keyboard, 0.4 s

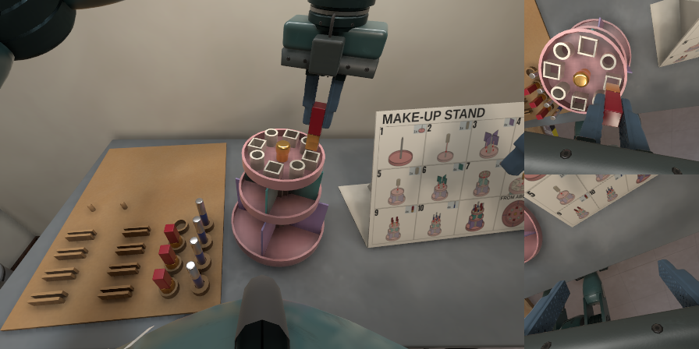R 351 179 191, 1 100 -1, 99 -1 -16, 110. L 83 184 308, 0 100 0, 93 0 -37, 18. Base. Camera 498, 0 70 71, 100 0 0

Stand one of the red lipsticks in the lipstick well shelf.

L> d1 f10 w1 k1 l1 x18
